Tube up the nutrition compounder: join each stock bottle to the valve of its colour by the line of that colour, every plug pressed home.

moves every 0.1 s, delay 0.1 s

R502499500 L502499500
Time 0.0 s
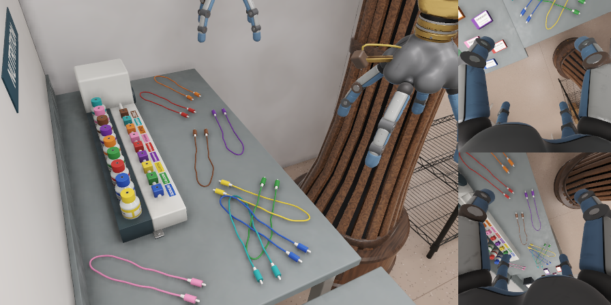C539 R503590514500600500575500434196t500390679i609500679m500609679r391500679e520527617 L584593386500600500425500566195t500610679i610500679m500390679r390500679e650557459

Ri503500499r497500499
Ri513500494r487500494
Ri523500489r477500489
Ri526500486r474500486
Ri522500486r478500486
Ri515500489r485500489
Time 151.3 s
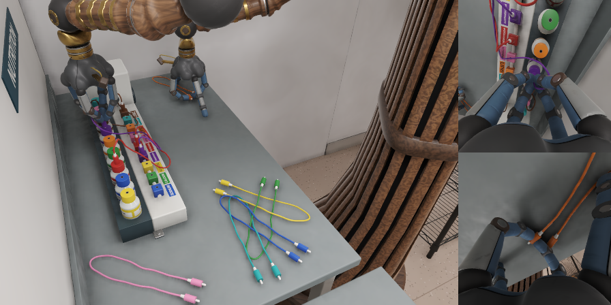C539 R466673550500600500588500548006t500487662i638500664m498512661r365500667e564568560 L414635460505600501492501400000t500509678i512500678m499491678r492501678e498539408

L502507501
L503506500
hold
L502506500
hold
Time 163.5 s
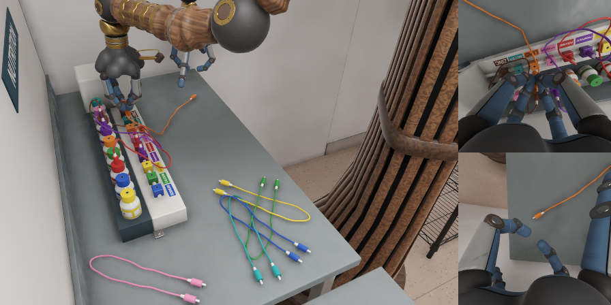C539 R470645554500600500402500520026t500477663i644500659m500522663r354500658e570562586 L427636478495600496582502443000t500512678i510499678m503492680r490500679e511553414

R499526497500502500500 L501510499
R498536496500503500500 L501512499
R499541496500503501500e487499489 L501512499
R500540498500503501500 L501509499
R501534500 L501507500
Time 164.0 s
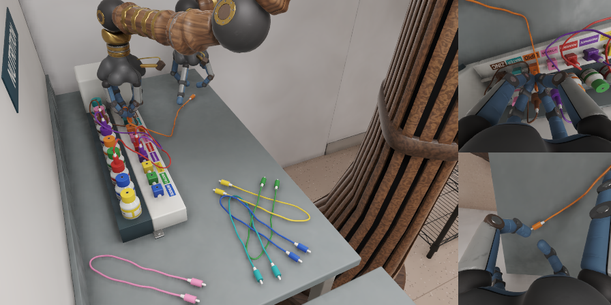C539 R469663553501600500403501524026t500477663i644500659m500522663r354500658e566562581 L427642478495600496582502443000t500512678i510499678m503492680r490500679e511554416

R502526500500501501500 L502506500
R502516500 L502504500
R501508499 L503504500t500485490i477501484m497526482r525500483
R501503499 Lt500483489i474501482m497529479r527500481
Lt500481488i472501480m497531477r530500479
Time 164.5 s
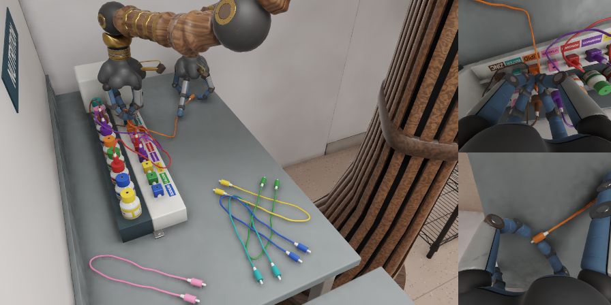C539 R469674553500600500403500526026t500477663i644500659m500522663r354500658e562562577 L427644478495600496582502443000t500512678i510500678m503492680r490500679e511554417

R501500500
Rt500502500i502500498m500498500 L501503500
Rt500504500m500496500
Rt500504500
Rt500504501m500496501
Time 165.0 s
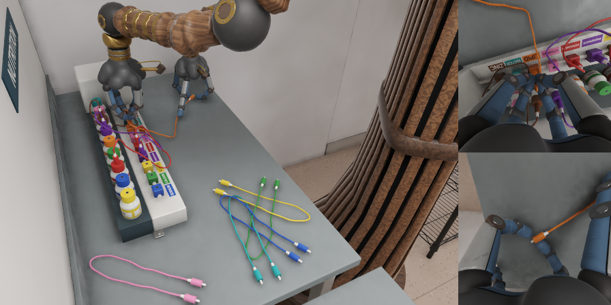C539 R469674553500600500403500526020t500480662i643500660m500520662r354500658e562562577 L427645478495600496582502443000t500512678i510499678m503492680r490500679e511554417

Rt500504501m500496501
Rt500504501m500496501
Rt500505500m500495500
Rt500503498m500495497
Rt500511491i499500500m500483487r503500503
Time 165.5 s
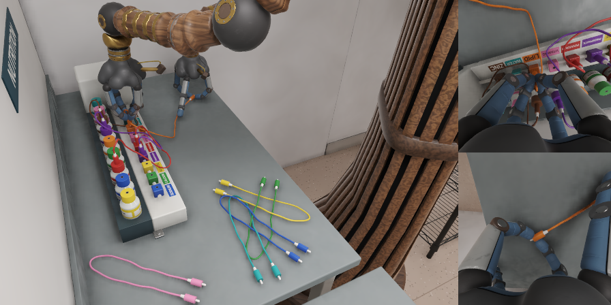C539 R469674553500600500403500526010t500486663i643500660m500515663r354500658e563562577 L427645478495600496582502443000t500512678i510500678m503492680r490500679e511554417

Rt500518485i496500504m500473477r507500506
R501500500t500519484i493500506m500471474r509500508
Ri493500506m500472475r508500506
Ri492500506r508500506
Ri491500506r509500507
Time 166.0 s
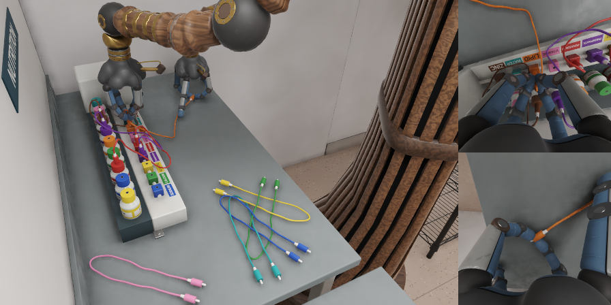C539 R469674553500600500403500526006t500488661i638500664m500513662r362500664e562562577 L427645478495600496582502443000t500512678i510500678m503492680r490500679e511554417

Ri492500505r508500506
hold
hold
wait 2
L502503499
L502505499
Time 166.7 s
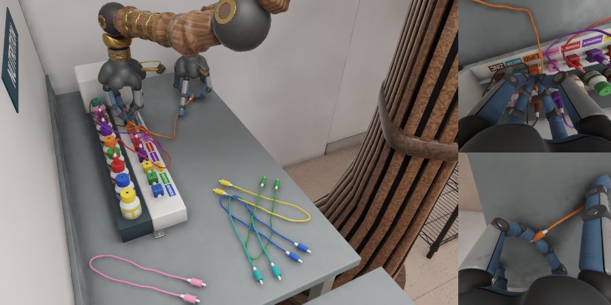C539 R469673552500600499403500526006t500488661i633500668m500513662r364500666e563562577 L427645478495600496582502443000t500512678i510500678m503492680r490500679e511554417

L502507499
L502509499
L502510499
hold
L502506499
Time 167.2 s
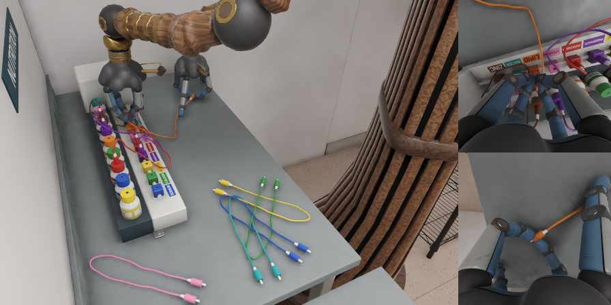C539 R469673552500600499403500526006t500488661i633500668m500513662r364500666e562562577 L427646478495600496582502443000t500512678i509500678m503492680r490500679e511554418

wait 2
L502505499
L502504499i473500481r529500479
L502503499t500488492i482500487m498521485r520500486
L502501499t500501497i500500496m498500494r501500495
L502500499t500511501i513500501m497485500r488500500
R502502500 L502496500t500512502i515501502m497483500r485500501
R502497499500500500500 L503486500t500511502i515501503m497483502r486501502e496496496
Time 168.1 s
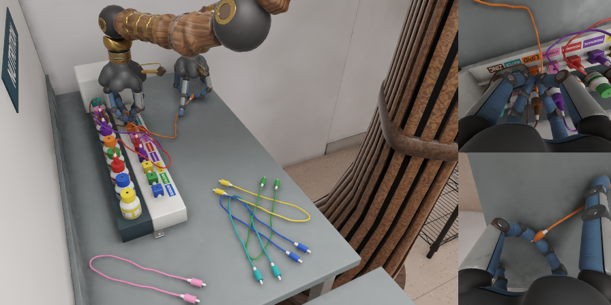C539 R469673553500600499403500526006t500488661i633499668m500513662r364499666e563562577 L427646478495600496582502443006t500515677i512499676m502489677r487500677e511554417

R501489496498499501500 L504478500501500500500t500504501i506500501m500493501r490500501
R497475487493497502500 L512470496506501501500i501500500
R494463478487496503500e505499509 L523467492511501501500t500499500m500501500r499500500
R494462475485496503500e503498509 L530473488515502500500m500502500r503500500
R494467475485495503500e499497505 L533481487517502500500
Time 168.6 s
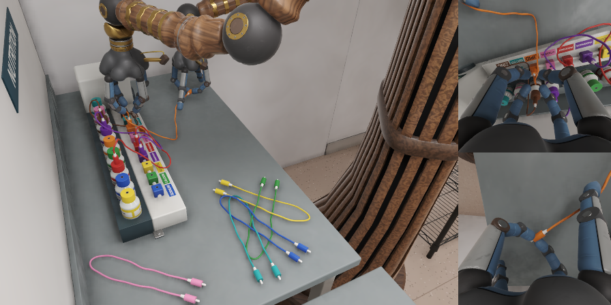C539 R467664547497599489403500522006t500488661i624500674m500513662r370500670e567563580 L431634477494600505582508443030t500525679i524500679m500475679r472500679e519558408

R493470475484495503500e496497503 L533485487517502500500m500501500r503500500
R492471476484495503500 L532486488517502500500
R492472478485496502500 L531488490517503500500
R492473478485496502500 L531490491517503500500
R492473477485495502500 L531490491518502500500
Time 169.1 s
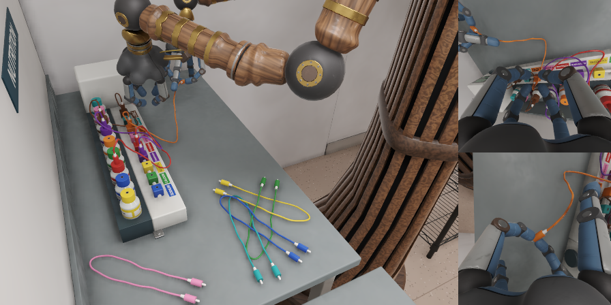C539 R463647533495592461401500514006t500488661i624500674m500513662r370500671e567563581 L448625471493593536579527445028t500524679i524500679m500476679r476500679e548572403

R492469473482495502500 L528492496517502501500
R489462465478494501500 L522496509516502501500
R488464460477493501500 L510501525513502500500
R490476460481494501500e476490491 L496506538507502499500e483496483
R494492465487497501500 L488504541e470492473
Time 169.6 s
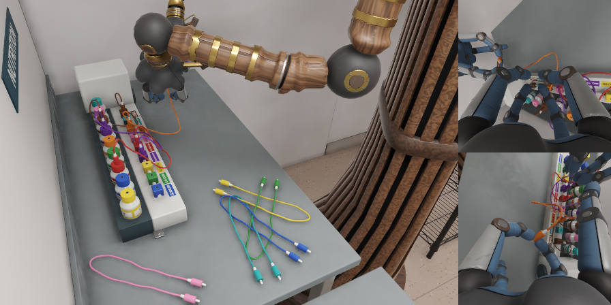C539 R457628515498573432400501503006t500488661i624500674m500513662r370500671e560560579 L460621475493578562576545453028t500524679i524500679m500476679r476500679e568579417

R497505473 L489496537501500500500e471492480
R501509482498499500500 L495489531e478494490
R503505492 L501487522e486496495
R503501498 L503489513
L502494506
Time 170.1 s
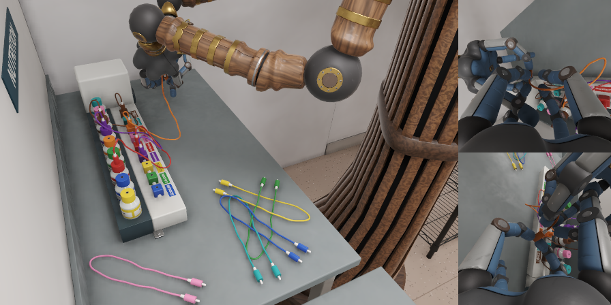C539 R455629501501564423400501499006t500488661i624500674m500513662r370500671e555559574 L455619493494577564576545453028t500524679i524500679m500476679r476500679e556576409

hold
hold
hold
hold
hold
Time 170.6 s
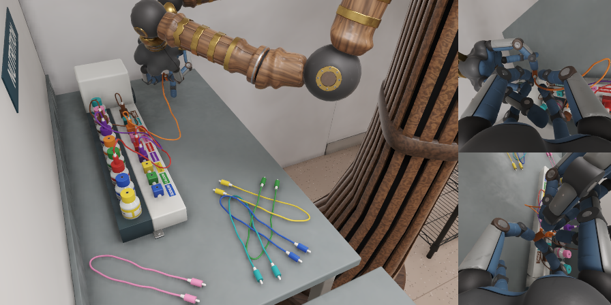C539 R455629502501564423400500499006t500488661i624500674m500513662r370500671e555559574 L455618495494576564576545453028t500524679i524500679m500476679r476500679e555576409

R502499500
hold
L501501501500501499500
L499503502501502497500t500498500i499500500m500502500r502500500
L498506503502503496500t500495500i496500500m500505500r505500500
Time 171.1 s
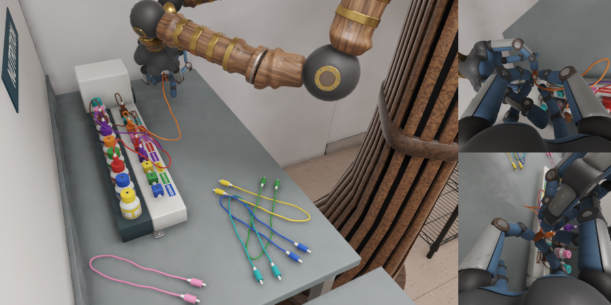C539 R455629502501564423400500499006t500488661i624500674m500513662r370500671e555559574 L455618495495576564576544453028t500524679i524500679m500476679r476500679e555575408

L499508505502503496500t500495500
L500506505501502497500t500495500i495500500m500505500r505500500
L501503503t500495500i495500500m500505500r505500500
Lt500495500i495500500m500505500r505500500
Lt500495500i495500500m500506500r506500500
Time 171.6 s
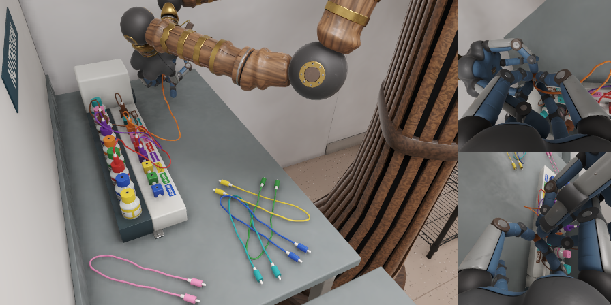C539 R455629502501564423400500499006t500488661i624500674m500513662r370500671e555559574 L454621497502575566577541451014t500516679i518500679m500483679r482500679e548573406

Lt500495500i495500500m500506500r506500500
Lt500495500i495500500m500506500r506500500
Lt500499499i494500499m500506499r506500499
Lt500498499i498500499m500503499
Lt500493496i491500495m500510494r510500494
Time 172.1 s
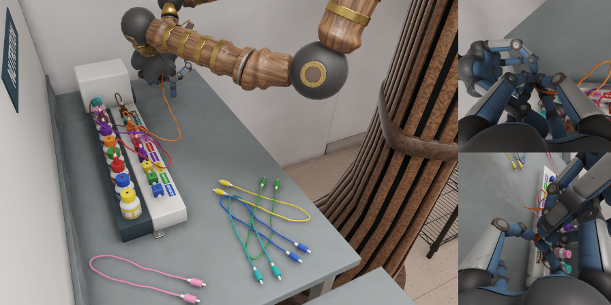C539 R455629502501564423400500499006t500488661i624500674m500513662r370500671e555559574 L454621497502575566577541451005t500513680i513500680m500488680r488500680e548573406

Lt500492496
Lt500492496i491500495m500510494r509500494
Lt500492496i490500494m500511493r510500494
Lt500491496i489500494m500512493r511500494
Lt500491495i488500493m500514492r512500493
Lt500490494i486500492m500515491r513500492
Lt500489493i485500491m500516490r514500491
Rt500515487m500476479 Li484500490m500517489r516500490
Rt500507495i502500499m500489492 Lt500488493i483500490m500518489r517500490
Rt500499500i501500500m500499500 Lt500487492i482500489m500519488r518500489
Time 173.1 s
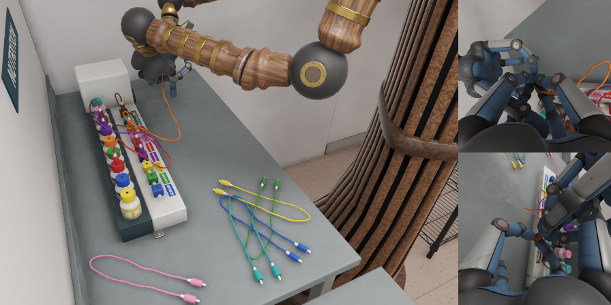C539 R455629502501564423400500499007t500488661i624500674m500514662r370500671e555559574 L454621497502575566577541451001t500510679i512500679m500490679r491500678e548573406

Rt500499500m500501500 Lt500486492i481500488m500520487r519500488
Rt500498499m500501499 Lt500485491i480500487m501521486r520500487
Rt500498499m500501499
Rt500495500i505500497m500504500r496500497
Rt500493501i512500491m500507500r492500494
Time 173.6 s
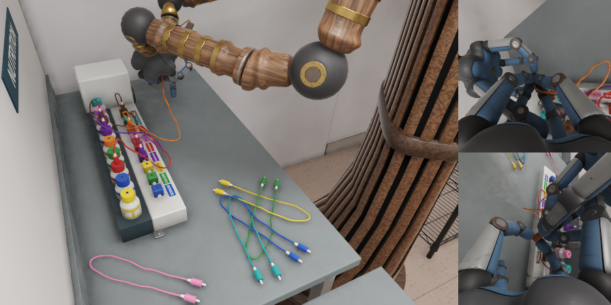C539 R455629502501564423400500499012t500485661i624500674m500516662r370500671e555559574 L454621497502575566577541451000t500510679i512500679m500490679r491500678e548573406

Ri515500490m499508500r488500490
Ri509500493m500504501
Ri507500495m500501501r491500493
Ri512500490r494500495
Ri513500489
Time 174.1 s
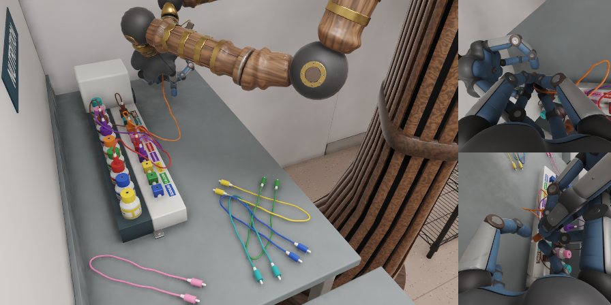C539 R455629502501564423400500499026t500478663i634500668m500523663r358500661e555559574 L454621497502575566577541451000t500510679i512500679m500490679r491500678e548573406

R501499500i515500486 Lt500484491i478500486m500523485r522500486
R501499501i513500488r499500499 L502500501t500482489i475500484m500526483r524500483
R501501506i513500488 Lt500481487i473500481m500528480r527500481
R501503511i513500487 Lt500480487i471501480m501530479r528500480
R502504523501501500500i512500488
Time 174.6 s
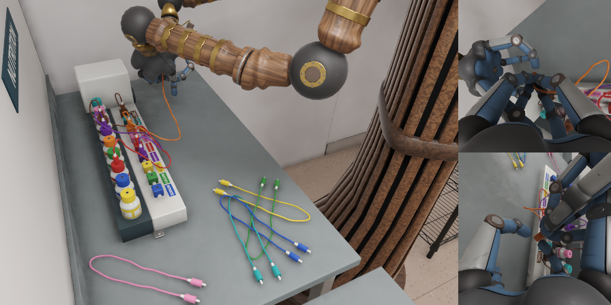C539 R455630503501565424400500499026t500478662i640500663m500523663r354500658e555559574 L454621497502575566577541451000t500509679i512499679m499490679r491499678e548573406

R502504535504501500500 Lt500484490i477501485m501524484r523501485
R502502546508500500500i502500498 Lt500486491i480501487m501522486r520500487
R501499553512499500500i500501500
R501498548512499500500i500501500e498489521
R502499537509500500500i502500498e498490517
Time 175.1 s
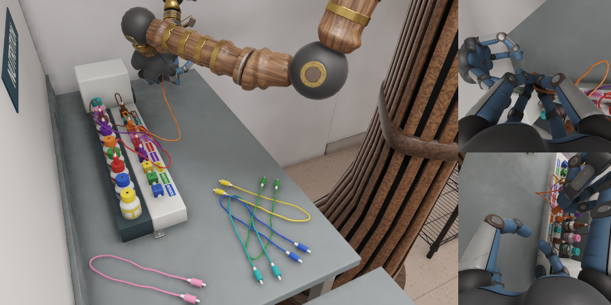C539 R455632523500573431400500500026t500478662i645500658m500523663r354500657e557557581 L454621497502575566577541451000t500510679i512500679m499490679r491500678e548573406

R502499522506500500500
R502499508
hold
R501499499
hold
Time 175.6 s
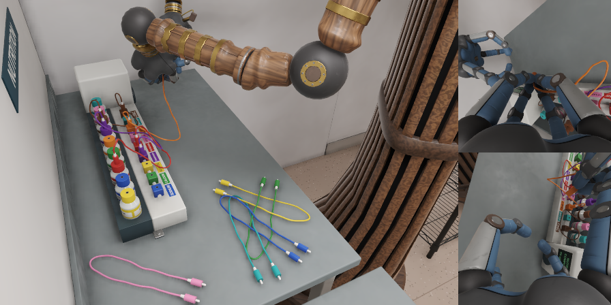C539 R455632534500579438400500499026t500478662i644500659m500523663r354500657e558555586 L454621497502575566577541451000t500510679i512500679m499490679r491500678e548573406

hold
R508495501504495500500 L498498492497504502500
R517489503509489501500 L493496481494509504500
R529480505517481503500 L486494465488517506500t500484491i478500486m501523485r522500486
R540473506523473505500 L480493453483523509500t500485491i479500487m501522486r520500487e450470468
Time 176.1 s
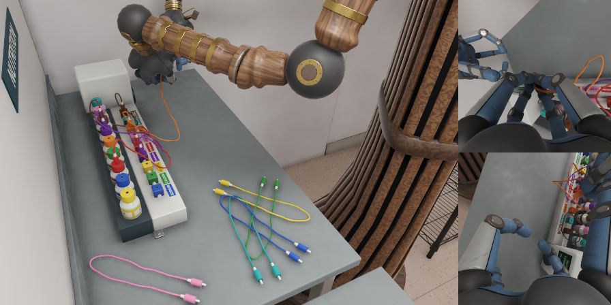C539 R458630535504582444400499492026t500478662i644500659m500523663r354500657e558555588 L453621493503578563572541445000t500510679i512500679m499490679r491500678e544571403

R546470507524470508500 L477491447481526511500t500484490i478500486m501523485r522500486
R548471507524469510500e515493525 L477491446480527510500t500482488i475500483m501526482r524500483
R545474507522471510500e513490526 L474493448479528511500t500481487i473500481m501529480r527500481
R539478508518475509500e511489524 L468497449478530512500t500480487i471501480m501530479r528500480
R529485506512483506500 L464505456479528511500
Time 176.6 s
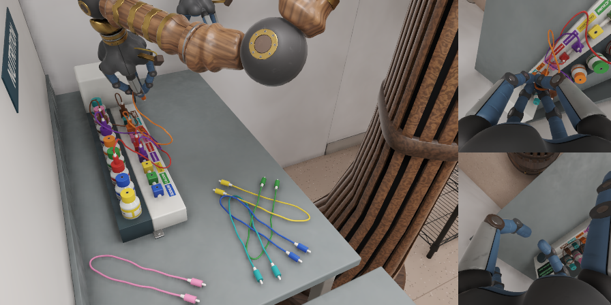C539 R481616540505599488418497442026t500478662i644500659m500523663r354500657e569553600 L440618465509595528529525408000t500509679i512499679m499490679r491499678e522555388

R516492504506491503500 L461512466483522509500
R506497501502496500500 L467516478489514506500
R502499501501498499500 L477515488494507504500
L489511495
L499506499
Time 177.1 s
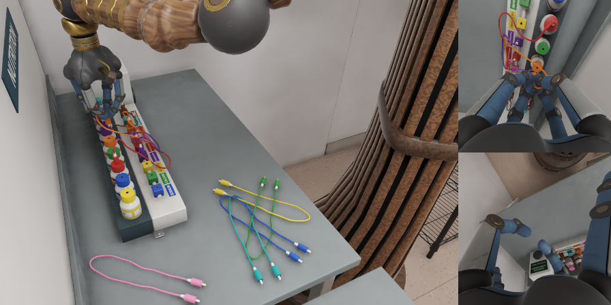C539 R488612543500600500430500429026t500478662i644500659m500523663r354500657e572551605 L421624447501600501492501400000t500509679i512499679m499490679r491500678e507542387

Lt500483489i475501484m501526483r524500484
Lt500486491i480501487m501522486r520500487
hold
hold
hold
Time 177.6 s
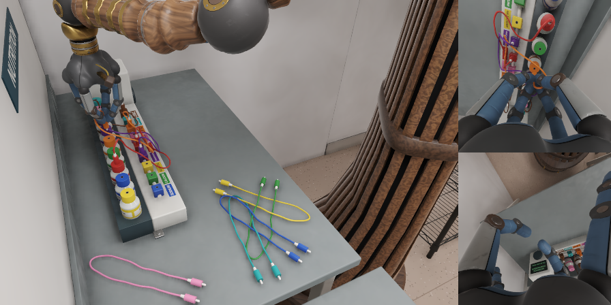C539 R489612543500600500430500429026t500478662i644500659m500523663r354500657e572551605 L421626447500600500492500400000t500510679i512500679m499490679r491500678e507542388

hold
L501499500
hold
hold
R501500501 L502502500
L501506501
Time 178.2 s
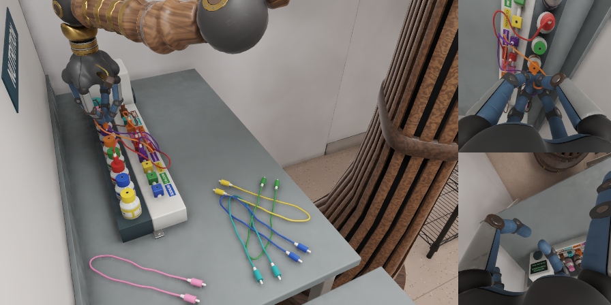C539 R488612543500600500430500429026t500478662i644500659m500523663r354500657e572551605 L421626447500600500492500400000t500510679i512500679m499490679r491500678e507542388

L501510501
L501512501
L502511501
L502508500
L502506500
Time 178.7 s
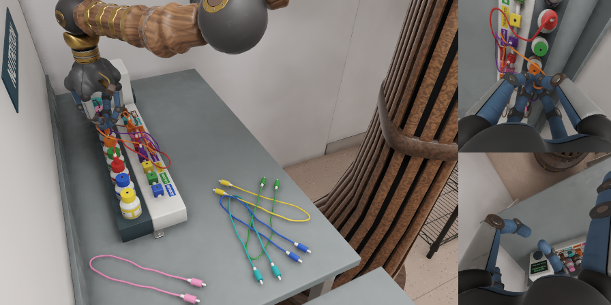C539 R488612543500600500430500429026t500478662i644500659m500523663r354500657e572551605 L420632447500600500492500400000t500510679i512500679m499490679r491500678e507543390

L502505500
L501504500
L501504500t500484491i478500486m501523485r522500486
Lt500482489i475500484m501526483r524500484
Lt500480487i473500481m501528480r527500481
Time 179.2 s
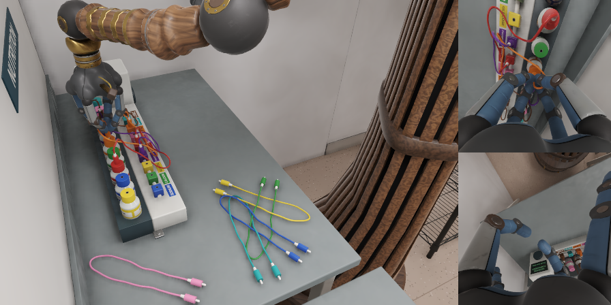C539 R488612543500600500430500429026t500478662i644500659m500523663r354500657e572551605 L420634447500600500492500400000t500510679i512500679m499490679r491500678e507544391

Li471500480m501530479r528500480
hold
hold
L502503499
L502505499
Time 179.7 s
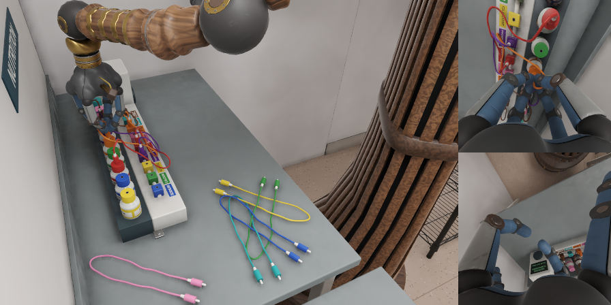C539 R488612543500600500430500429026t500478662i644500659m500523663r354500657e572551605 L420634447500600500492500400000t500510679i512500679m499490679r491500678e507544391

L502507500
L502509500e496498505
L502509499
L502507499
hold
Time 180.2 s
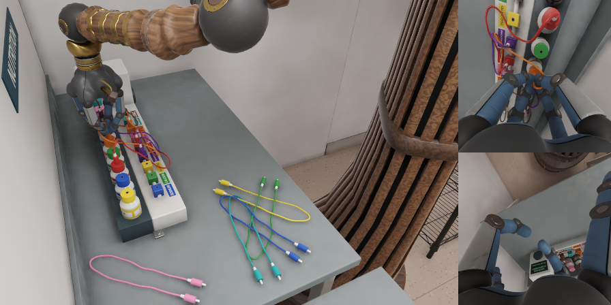C539 R488612543500600500430500429026t500478662i644500659m500523663r354500657e572551605 L420636447500600500492500400000t500510679i512500678m499490679r491500678e507543391

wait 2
L502506500
L502505500i472500480m501529479
L502503500t500488491i481500487m501519486r518500487
L502501500t500503497i498500496m501501496r500500496
L502499500t500513501i511500500m501487500r487500500
L502495499t500514501i513500501m501485501r485500501
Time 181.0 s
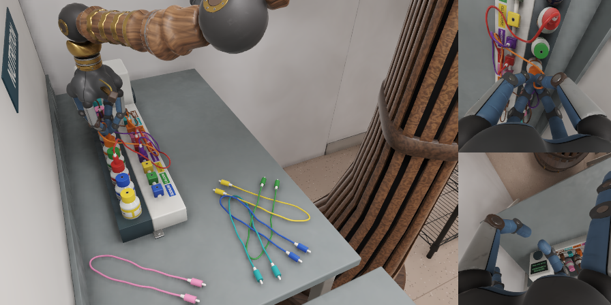C539 R488612543500600500430500429026t500478662i644500659m500523663r354500657e572551605 L420636447500600500492500400001t500511678i512500678m499490678r491500678e507544391

L502486499t500513502i513500502m501485502r485500503
L504479500500501500500t500508501i506500502m500493502r493500502
L512473501500504500500t500503501i501500501m500498501r498500501
L524470502500509500500t500499500m500501500
L540474504500516500500t500497500r501500500e514502477
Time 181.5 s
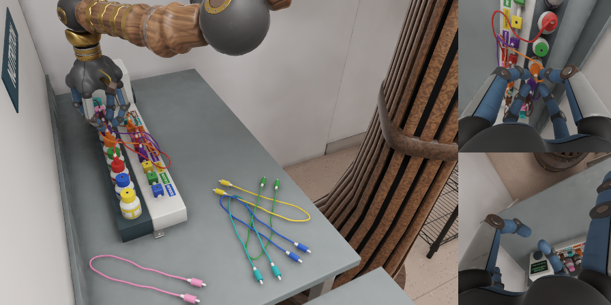C539 R488612543500600500430500429026t500478662i644500659m500523663r354500657e572551605 L422628447500600500489500401033t500527679i525500679m500475679r475500679e508543387

L554480506500521499500
L563484506499524499500t500498500
L567486507499526499500
L567487507500527498500e521501476
L565488507500526498500e516497477
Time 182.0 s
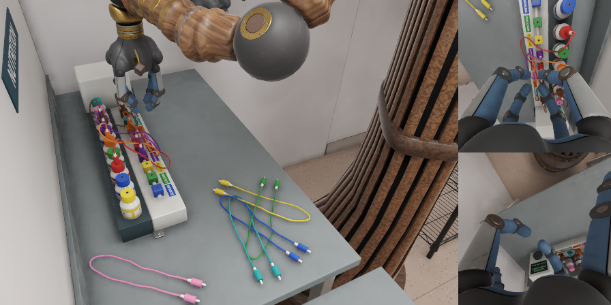C539 R488612543500600500430500429026t500478662i644500659m500523663r354500657e572551605 L450617450498600500453499412028t500524679i524500679m500476679r476500679e522547373

L555490506499522498500e511495483
L543492504499517498500
L526495503500510498500
L513498502500505498500
hold
